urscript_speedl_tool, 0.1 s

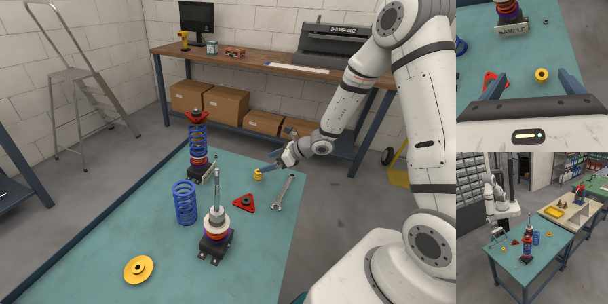R 172 531 665, -66 67 33, 46 1 89, 98. Camera 652, 2 59 81, 100 -3 0

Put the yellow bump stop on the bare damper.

speedl(in_tool([-0.051, 0.048, 0.082, -0.14, -0.01, 0.11]), a=5)
rq_move(28)
